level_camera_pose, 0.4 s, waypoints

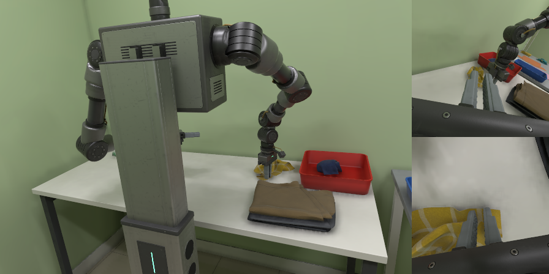R 254 622 1276, -2 100 -1, -63 -2 -78, 12. L -76 406 1351, 98 7 18, 18 -14 -97, 10. Base. Camera 636, -2 30 95, 100 8 0
R564656569498600499437498422012 L481602588598507518518486403010 B500500500

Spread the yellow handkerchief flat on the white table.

R565656570498600499437498423004 L481602588598507517518486403010
